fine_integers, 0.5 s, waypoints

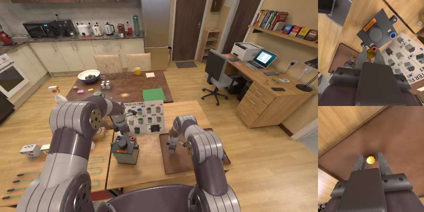R 459 -179 778, 0 0 -100, 94 -34 1, 42. L 454 133 1059, -1 0 -100, 91 42 -1, 26. Base. Camera 25 -12 1689, 71 -10 -69, -14 -99 0
45887,-17894,77794,25646,18039,17,4213,45370,13269,105859,-16827,-26389,106,2594,0,0,0

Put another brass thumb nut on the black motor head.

45878,-17794,78589,25647,18041,13,23,45455,13651,105665,-16284,-26808,61,33,0,-9,0
